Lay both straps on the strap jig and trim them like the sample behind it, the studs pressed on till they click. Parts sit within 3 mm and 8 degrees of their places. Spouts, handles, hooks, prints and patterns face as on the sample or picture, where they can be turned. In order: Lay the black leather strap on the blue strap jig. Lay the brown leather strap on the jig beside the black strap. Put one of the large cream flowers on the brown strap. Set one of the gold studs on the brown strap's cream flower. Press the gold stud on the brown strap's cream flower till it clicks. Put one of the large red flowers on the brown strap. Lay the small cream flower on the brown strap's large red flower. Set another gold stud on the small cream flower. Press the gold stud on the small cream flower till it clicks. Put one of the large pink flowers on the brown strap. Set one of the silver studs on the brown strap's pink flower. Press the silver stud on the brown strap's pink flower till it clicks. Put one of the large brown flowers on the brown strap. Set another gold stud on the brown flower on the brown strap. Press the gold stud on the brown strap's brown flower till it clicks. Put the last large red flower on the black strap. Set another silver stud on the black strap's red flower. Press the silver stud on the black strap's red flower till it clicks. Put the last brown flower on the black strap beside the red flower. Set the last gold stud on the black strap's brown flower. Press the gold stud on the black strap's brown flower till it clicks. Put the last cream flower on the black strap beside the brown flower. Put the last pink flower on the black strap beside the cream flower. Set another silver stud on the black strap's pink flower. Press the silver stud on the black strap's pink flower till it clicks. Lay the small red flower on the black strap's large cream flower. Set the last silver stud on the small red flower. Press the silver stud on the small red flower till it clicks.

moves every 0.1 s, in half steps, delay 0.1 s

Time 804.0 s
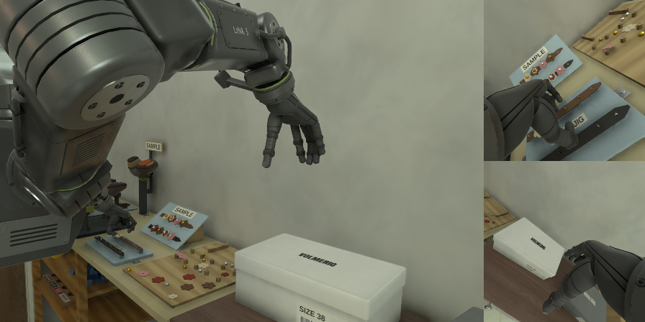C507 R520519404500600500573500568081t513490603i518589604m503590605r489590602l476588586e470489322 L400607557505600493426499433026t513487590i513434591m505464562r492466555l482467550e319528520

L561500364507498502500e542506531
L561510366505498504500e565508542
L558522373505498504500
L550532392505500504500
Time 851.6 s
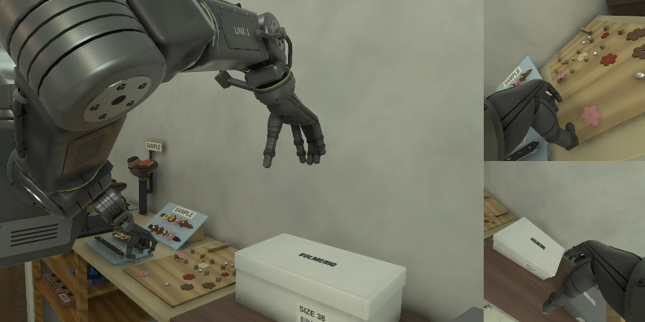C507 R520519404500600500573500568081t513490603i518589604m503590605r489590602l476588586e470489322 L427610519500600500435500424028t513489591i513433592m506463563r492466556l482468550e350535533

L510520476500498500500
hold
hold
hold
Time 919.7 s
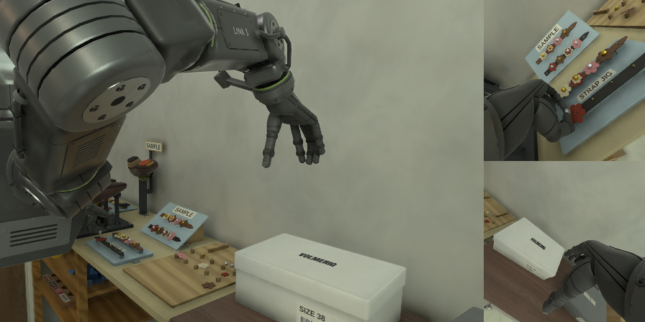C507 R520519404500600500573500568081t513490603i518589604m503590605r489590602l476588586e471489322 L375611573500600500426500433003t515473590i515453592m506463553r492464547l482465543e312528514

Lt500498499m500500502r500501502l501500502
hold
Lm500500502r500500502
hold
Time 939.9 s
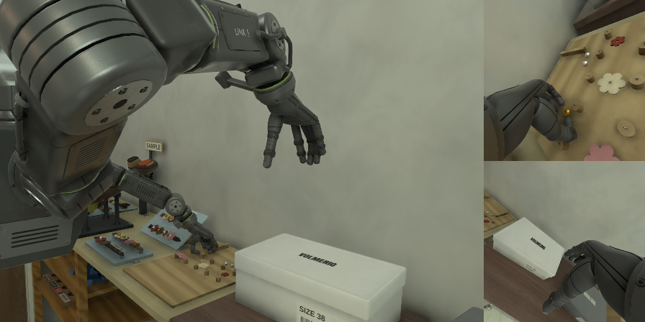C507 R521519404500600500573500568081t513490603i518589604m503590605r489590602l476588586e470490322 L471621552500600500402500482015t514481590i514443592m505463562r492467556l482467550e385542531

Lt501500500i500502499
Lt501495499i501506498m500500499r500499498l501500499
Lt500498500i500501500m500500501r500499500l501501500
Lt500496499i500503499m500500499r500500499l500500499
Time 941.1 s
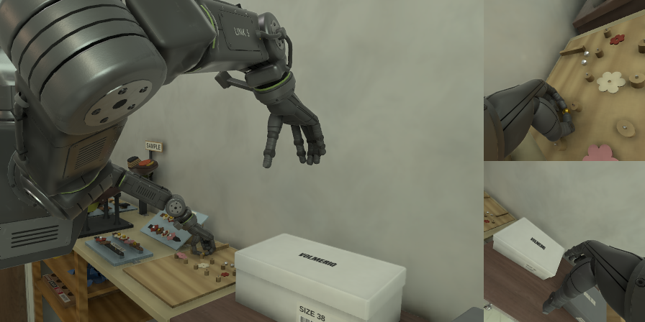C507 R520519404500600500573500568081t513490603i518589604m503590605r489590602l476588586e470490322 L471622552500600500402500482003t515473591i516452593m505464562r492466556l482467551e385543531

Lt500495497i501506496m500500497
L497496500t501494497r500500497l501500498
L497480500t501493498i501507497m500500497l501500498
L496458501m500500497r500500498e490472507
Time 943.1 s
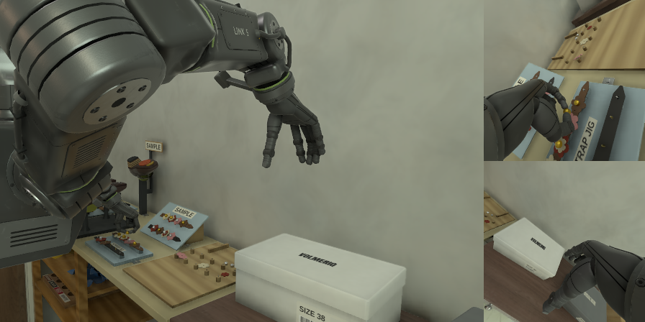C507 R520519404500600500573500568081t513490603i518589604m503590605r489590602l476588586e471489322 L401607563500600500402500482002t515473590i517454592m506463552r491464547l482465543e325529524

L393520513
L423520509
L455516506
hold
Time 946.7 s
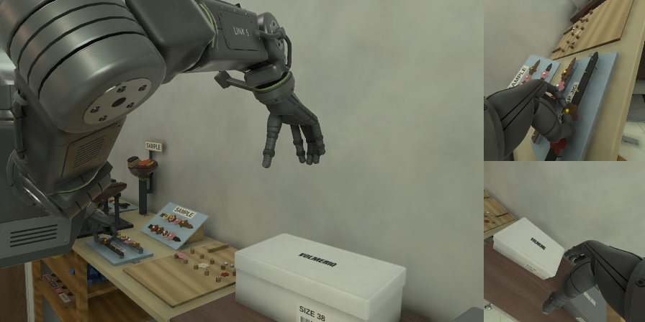C507 R520519404500600500573500568081t513490603i518589604m503590605r489590602l476588586e471489322 L384615564507599507402508483006t515475590i517451593m506463552r491464547l482465543e316528518

L500494497495500504500t500497500m500502506r500501502l500501502
L500484497488500511500i498498499m500502506r500502505l500502505
L500482497485500513500m500500505r500501503l500501503
L499486498488500511500m500499504
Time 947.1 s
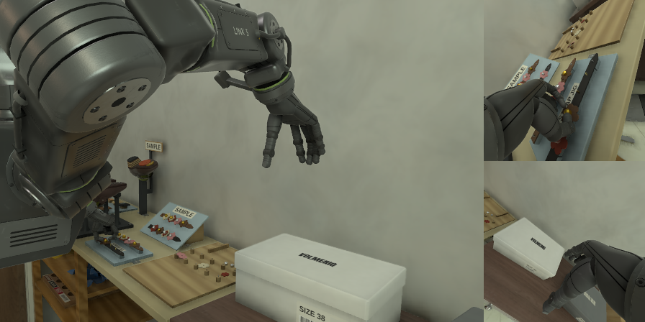C507 R520519404500600500573500568081t513490603i518589604m503590605r489590602l476588586e471489322 L384614564504600504402505483004t515473590i516449592m506465558r492466551l482467546e317528518

Lr500500502l501500501
Lm500499502l501500501
Lt499500500
Lr500500502l500500501
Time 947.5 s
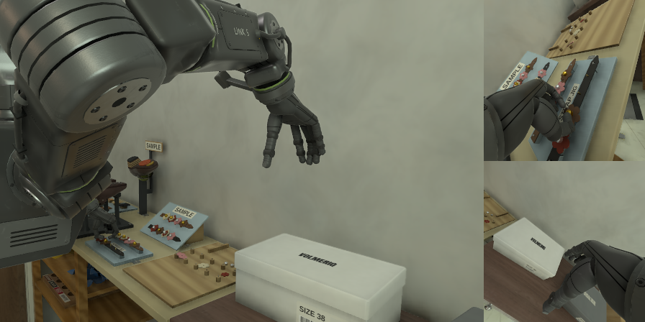C507 R520519404500600500573500568081t513490603i518589604m503590605r489590602l476588586e471489322 L384613564501600500402501482005t515473590i515448591m506463562r492466553l482467548e317528518

Lt500498500i500503500r500500502l500500502
Lt500496500i500505500
Lt500496500r500500501
Lt500496500i501505500
Lt500497500i501505500
Lt500497500
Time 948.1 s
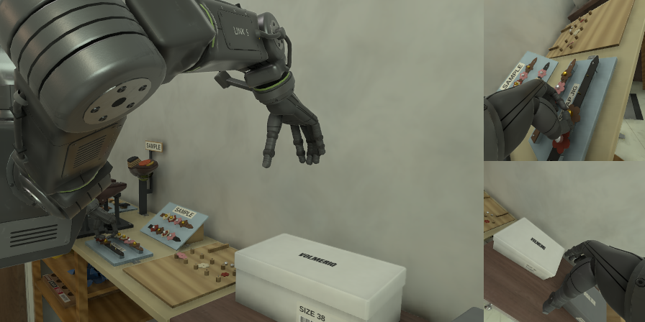C507 R520519404500600500573500568081t513490603i518589604m503590605r489590602l476588586e471489322 L384613564501600500402501482000t515469590i516453592m506463562r492466555l482467550e317528518

Lt500497500i500503500
L497506500501500502500t500496500
L497516500t500499499i500502499
L497528500t501497498i501504497m500500498r500500498l500500498
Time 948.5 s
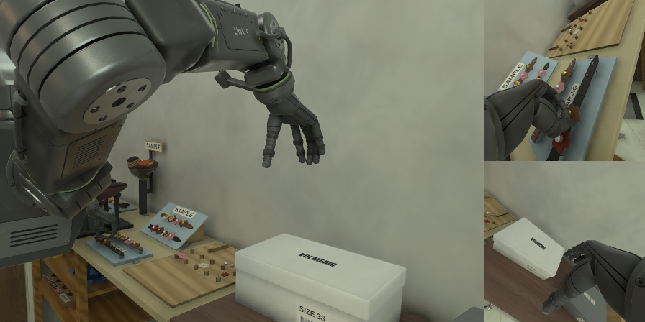C507 R520519404500600500573500568081t513490603i518589604m503590605r489590602l476588586e471489322 L384613564500600500402500482000t515466591i516457592m506463562r492466555l482467550e317528518

L494536499t501495497i501507497m500500497
L494534499t502488494i503512493r500500497l501500498
L494532499t503482490i503517489m500500497l501499498
L496530501i504517489m500500497r500500498
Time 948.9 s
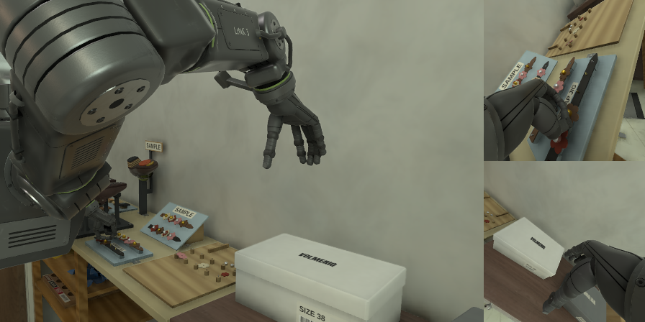C507 R520519403500600500573500568081t513490603i518589604m503590605r489590602l476588586e471489322 L384615564501600501402501482000t514467588i516458589m506463559r492466553l482467548e318529519

Lr500500498l500500498
Lm500500497r500500498l500500498
Lr500500498
Lm500500498r500500498l500499498
L496518501t503484493i503514492l500500499
L497498500t500499502i500499500m500500502r500500502l500500501
L499480498t498514504i497482503m500501506r500500505l500501503
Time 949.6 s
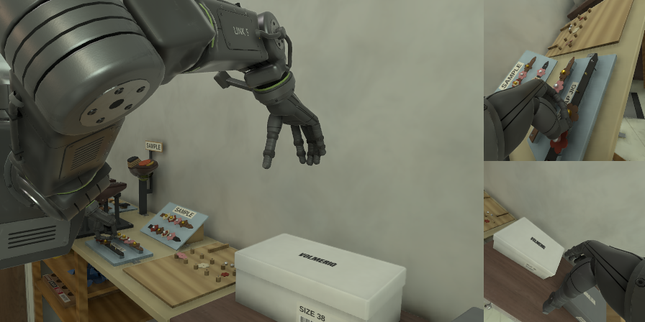C507 R520519403500600500573500568081t513490603i518589604m503590605r489590602l476588586e471489322 L384615564500600501402500482000t514466588i516458589m506463555r492466549l482466544e319529519

L499462498t498520503i497478503r500500505
L514452492500494500500t498522502i497481502
L537456480500480500500i498488500m499499503r500500502l500500501
L563470471500468500500t500506499i499494499l500500501
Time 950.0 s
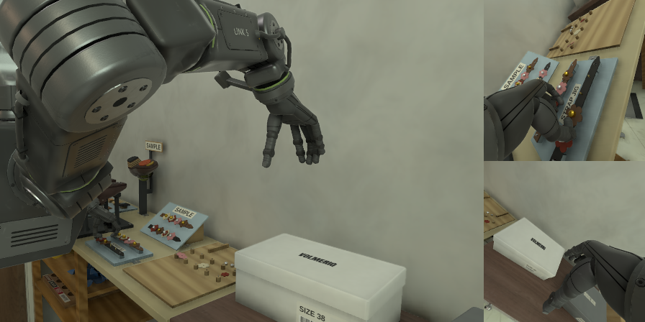C507 R520519405500600500573500568081t513490603i518589604m503590605r489590602l476588586e471489322 L384611564500600500402500482019t513483591i514438592m506464560r492466554l482467547e316528518

L582484467500458500500l500500501
L591492466500454500500l500500501
L596496465500452497500l501500502
L596496465500452497500e548512535
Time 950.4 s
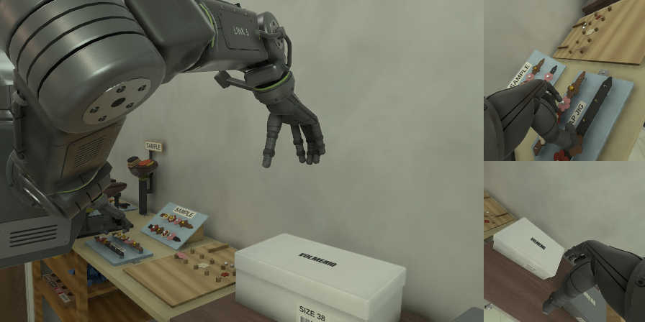C507 R520519404500600500573500568081t513490603i518589604m503590605r489590602l476588586e471489322 L395607559498600499407498463029t513489591i513432591m505463562r492466555l482467548e318528519

L596496465502450496500e558514539
L594496466503450498500e571514542
L594496466503450498500
L594496466503450498500
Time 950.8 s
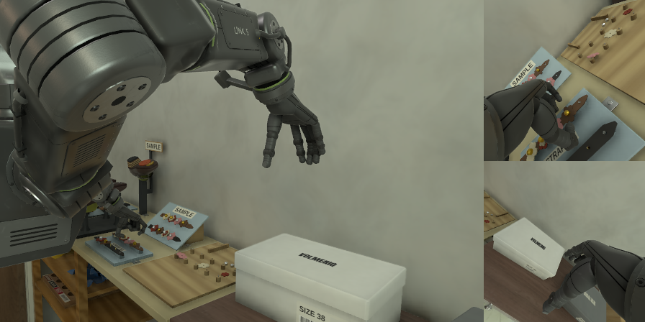C507 R520519404500600500573500568081t513490603i518589604m503590605r489590602l476588586e471489322 L409607554499600499418498442029t513489590i513432591m505463562r492466555l482467550e326530525

L594496466502450499500
L594498463500450497500
L594498463502452499500
L593498462502452499500
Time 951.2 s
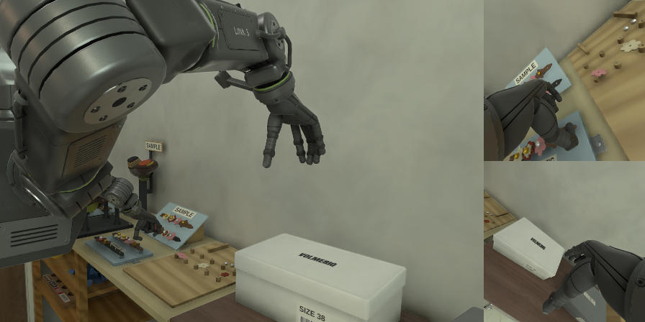C507 R520519404500600500573500568081t513490603i518589604m503590605r489590602l476588586e471489322 L426607548499600500440499420029t513489590i513432591m505463562r492466555l482467550e342534531

L592498463500452500500
L592498463500452500500e632520508
L593500462500452500500e644500501
L593500462500452500500e657468494
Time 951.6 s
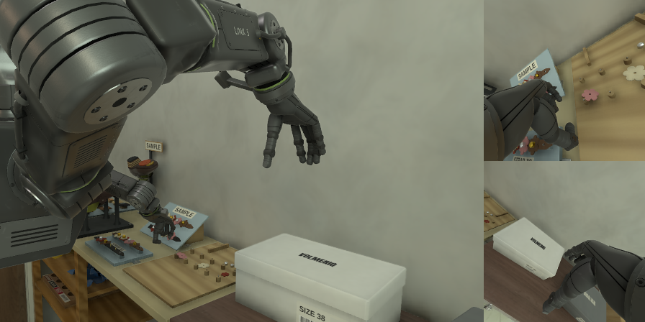C507 R520519404500600500573500568081t513490603i518589604m503590605r489590602l476588586e471489322 L441607542500600500463499407029t513489590i513432591m505463562r492466555l482467550e361539534

L593502464502452499500e667448482
L588504468502452499500e667442467
L585508470503452500500e656450453
L579514472503452500500e645472441
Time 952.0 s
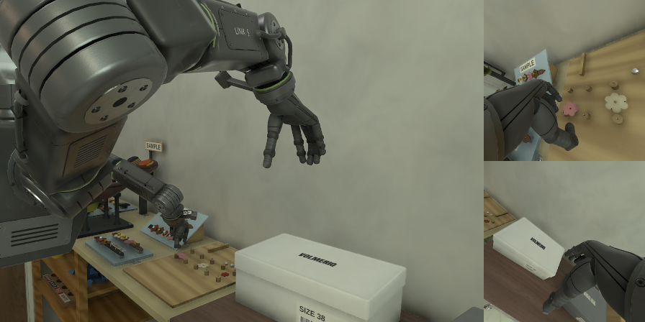C507 R521519404500600500573500568081t513490603i518589604m503590605r489590602l476588586e471489322 L457608536500600499489499401029t513489590i513432591m505463562r492466555l482467550e387533532

L574524473502452499500e628494434
L562532477500458500500e608508434
L546532481500466500500e585510440
L528526487500478500500e557508456
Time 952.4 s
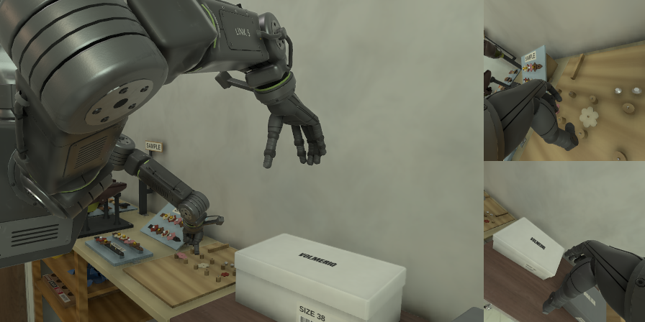C507 R521519404500600500573500568081t513490603i518589604m503590605r489590602l476588586e471489322 L469611532500600500516500401029t513489590i513432591m505463562r492466555l482467550e408530523

L514514492
hold
hold
hold
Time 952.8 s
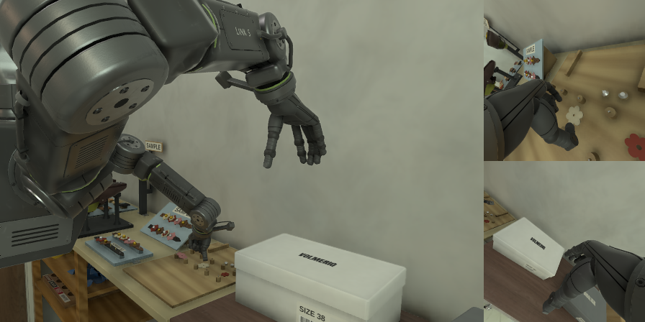C507 R521519404500600500573500568081t513490603i518589604m503590605r489590602l476588586e471489322 L473615530499600500526500403029t513489590i513432591m505463562r492466555l482467550e415531517

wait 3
L497498502
hold
hold
L497500502
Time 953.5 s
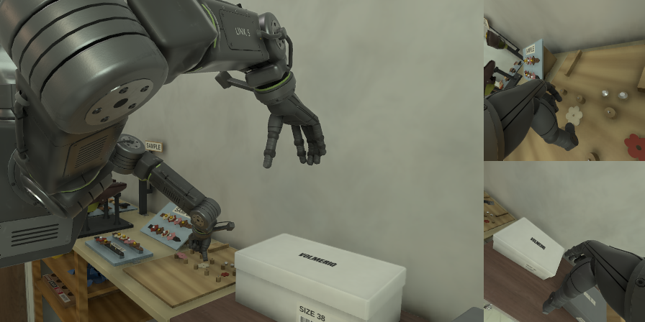C507 R521519404500600500573500568081t513490603i518589604m503590605r489590602l476588586e471489322 L473615531499600500526500403029t513489590i513432591m505463562r492466555l482467550e415531517

hold
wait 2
L496516498
L496532498
L496542498
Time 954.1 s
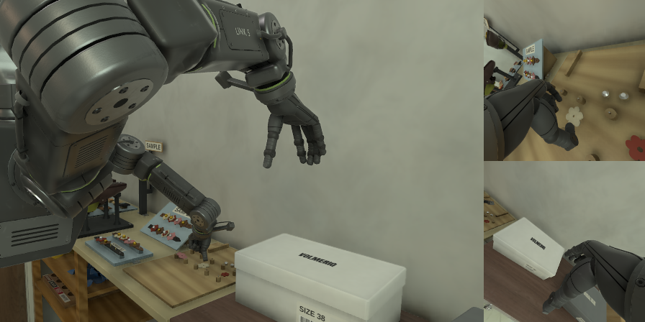C507 R521519404500600500573500568081t513490603i518589604m503590605r489590602l476588586e471489322 L473615531499600500526500403029t513489590i513432591m505463562r492466555l482467550e415531517

L497538500
L496524501500498497500
hold
hold
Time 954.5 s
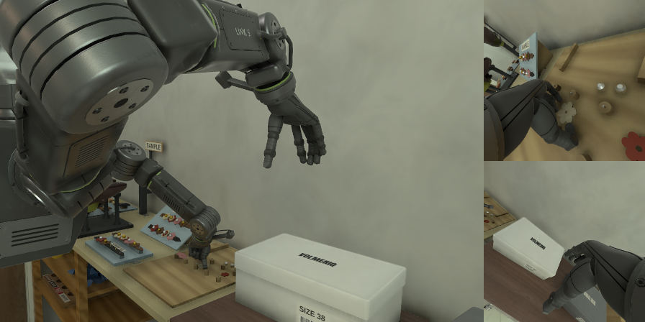C507 R521519404500600500573500568081t513490603i518589604m503590605r489590602l476588586e471489322 L473621531499600500526500403029t513489590i513432591m505463562r492466555l482467550e416536516

L497502500500500500500
hold
Li500500501
hold
Lt501495500i501505501
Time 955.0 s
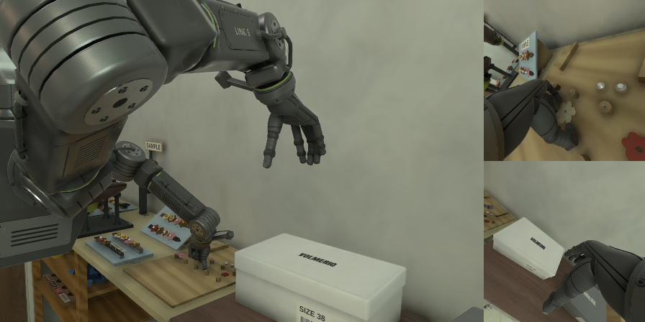C507 R521519404500600500573500568081t513490603i518589604m503590605r489590602l476588586e471489322 L473622531500600500526500403029t513489590i513432591m505463562r492466555l482467550e416536516

hold
hold
Li500505500
Lt500498500i500505500
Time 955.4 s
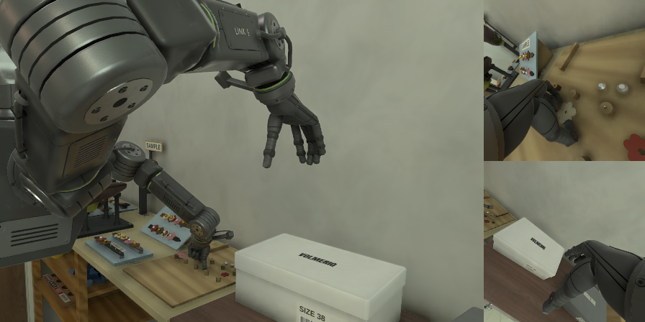C507 R520519404500600500573500568081t513490603i518589604m503590605r489590602l476588586e471489322 L473622531500600500526500404024t513485590i513434591m505463562r492466555l482467550e416536516

hold
hold
Lt500502500i500501500
Lt500499499i501504499m500500499r500500499l500500499
Lt500498499i501505499m501500497r500500497l500500498
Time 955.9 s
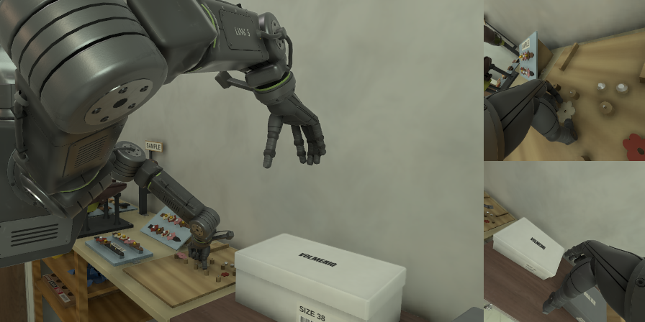C507 R521519404500600500573500568081t513490603i518589604m503590605r489590602l476588586e471489322 L473622531500600500526500403021t513483590i513436591m505463562r492466555l482467550e416536516

Li501505499
Lt500497500i500504500m500500497l500500498
Lm500500497r500500498l500500498
Li500504500r500500498
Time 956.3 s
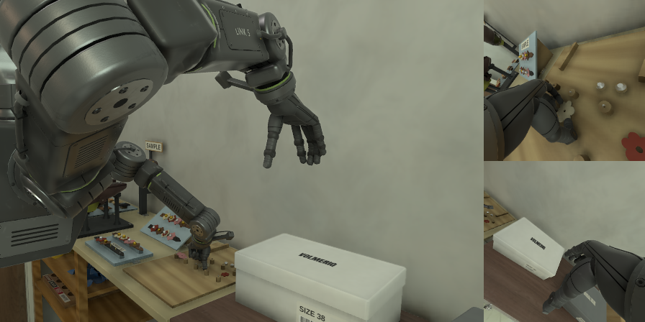C507 R521519404500600500573500568081t513490603i518589604m503590605r489590602l476588586e471489322 L473622531500600500526500403019t513482590i514439590m506463559r492466553l482467548e416536516

L497496500t501497500m500500497r500500498l500500498
L497488500t501496499i501504499r500499498
L497472502m500500498l500499498
L497450502t500498500i500502500e495464511
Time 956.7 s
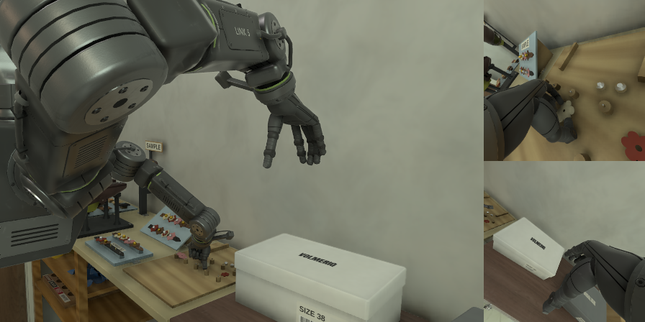C507 R521519404500600500573500568081t513490603i518589604m503590605r489590602l476588586e471489322 L473622531500600500526500403016t514481590i514441591m505463556r492466550l482467546e416536516

L480432507500508500500l500499500e484430522
Re503502500 L451420514500518500500i500501500m500500502r500500501l500500501e458408538
L419428525500528500500t500500499r500500502l500500502e424406555
L390454533500538500500i500501500m500500503
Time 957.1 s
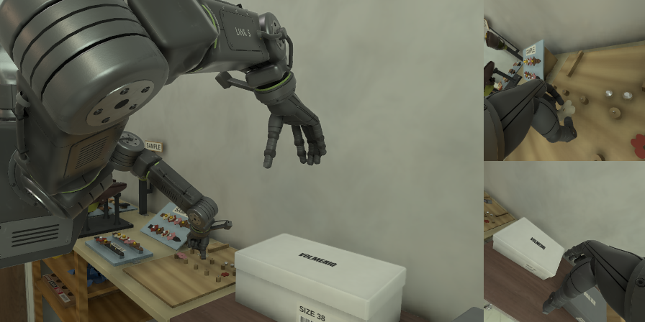C507 R521519404500600500573500568081t513490603i518589604m503590605r489590602l476588586e471489322 L471613532500600500522500403015t514480591i514442591m505463555r492465550l482466545e413527519

L373478540498544501500t500501500i500501500m500500503r500500502l501501502
L366492541498548501500i499500500r500500502
L365498539498548501500m500500502l500501502e337496555
Re497494502 L366500536498548501500r500500502e313522545
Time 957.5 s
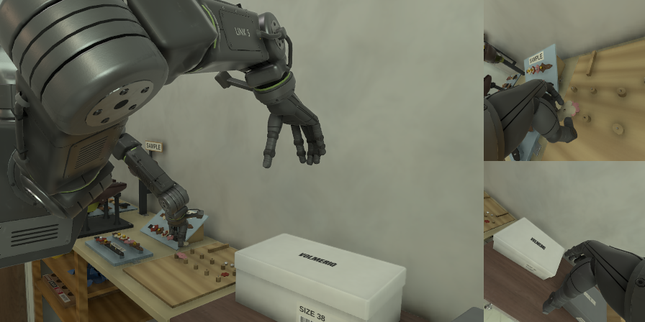C507 R520519404500600500573500568081t513490603i518589604m503590605r489590602l476588586e471490322 L453607538500600500500500400016t514481590i514441591m505463559r492466552l482467547e395516530

L367500538498548501500m500500501e294542529
L365500539500548500500i500501500e284550507
Re501496502 L366498541500548500500m500500501e284550479
L366500541502548499500e289544456
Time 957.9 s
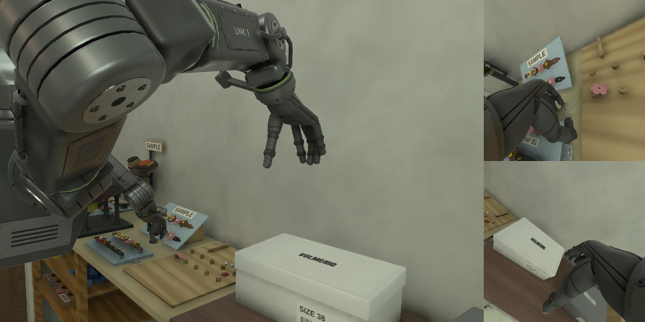C507 R520519404500600500573500568081t513490603i518589604m503590605r489590602l476588586e470489322 L431607544500600499473499404017t514481591i514441592m505463560r492466554l482467549e363521536

L366498541502548499500l501500501e304534435
L365500542502548499500e326524421
L367500542502548499500
L373504540502546499500
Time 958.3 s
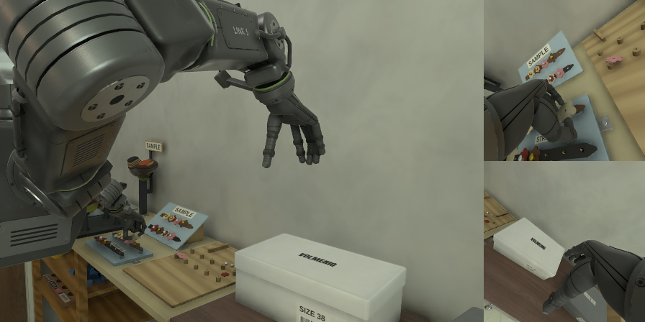C507 R520519404500600500573500568081t513490603i518589604m503590605r489590602l476588586e470489322 L410607550500600499448499415017t514481591i514441592m505463561r492466554l482467549e331527527

L392504535502538499500
L417506526502530499500
L446506517500520500500
hold
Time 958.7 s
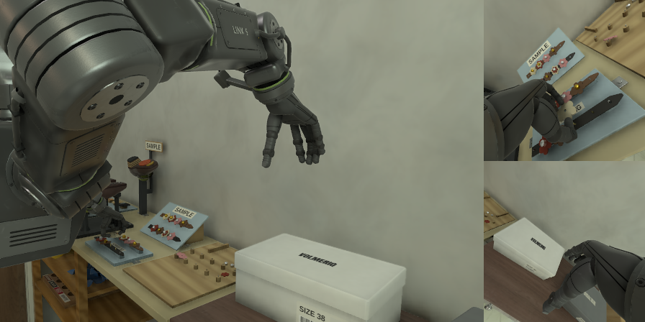C507 R520519404500600500573500568081t513490603i518589604m503590605r489590602l476588586e470489322 L392608556501600500430500429017t514481591i514441592m505463561r492466554l483467549e314528516

L488502504501504502500
hold
hold
hold
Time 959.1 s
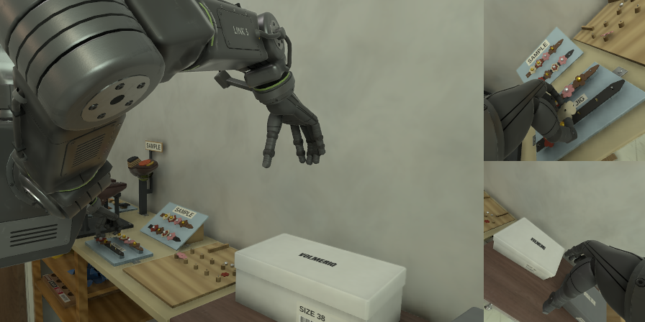C507 R520519404500600500573500568081t513490603i518589604m503590605r489590602l476588586e470489322 L389608558500600500427500432017t514481591i514441592m505463561r492466554l483467549e312528514

L501504494498498497500
L502510493494496492500
L503520490489492485500
L503528488487488482500
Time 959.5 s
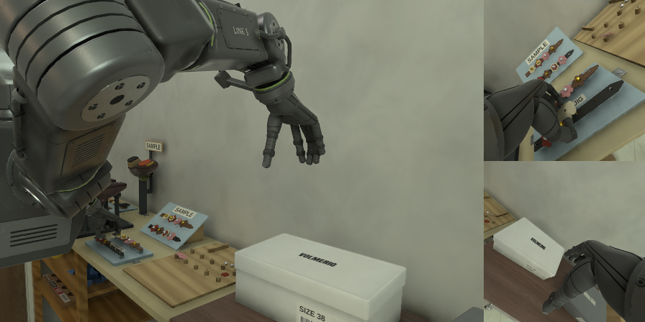C507 R520519404500600500573500568081t513490603i518589604m503590605r489590602l476588586e470489322 L389610557502600498428500431017t514481591i514441592m505463561r492466554l483467549e312528514

L502528489487488482500
L500522490489490485500
L501516494493494490500
L502510499
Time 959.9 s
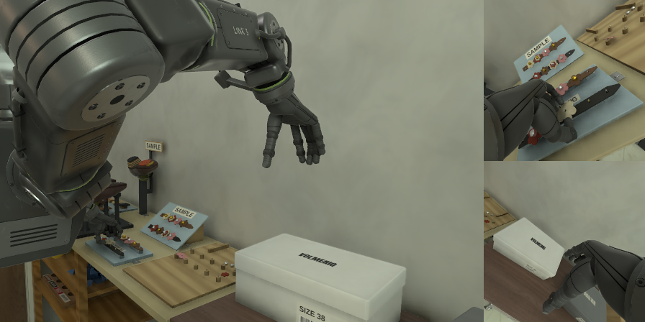C507 R520519404500600500573500568081t513490603i518589604m503590605r489590602l476588586e470489322 L390614555512599492432502427017t514481591i514441592m505463561r492466554l483467549e313528515

L501508502
L501508502
L500510500
L500512500
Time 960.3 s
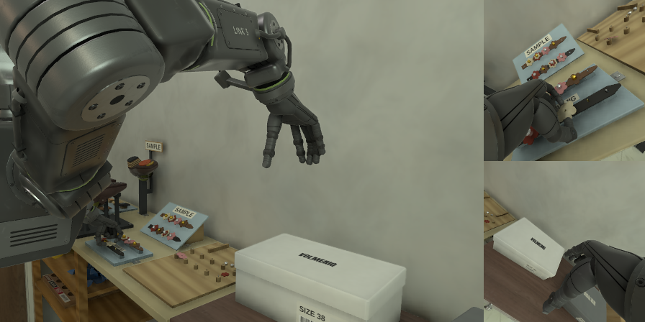C507 R520519404500600500573500568081t513490603i518589604m503590605r489590602l476588586e470489322 L390615556513599491433502426017t514481591i514441592m505463561r492466554l483467549e314529516

hold
hold
hold
hold
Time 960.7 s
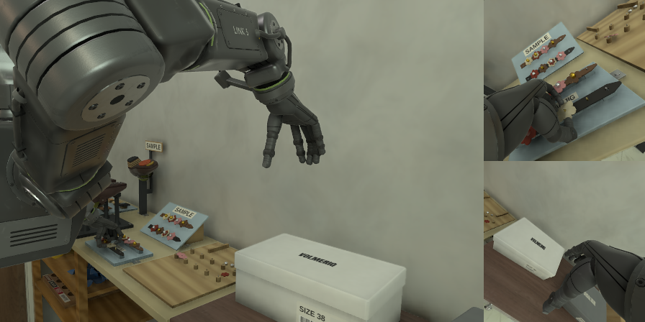C507 R520519404500600500573500568081t513490603i518589604m503590605r489590602l476588586e470489322 L390617556513599491433502426017t514481591i514441592m505463561r492466554l483467549e315529517

hold
hold
L499500498
hold
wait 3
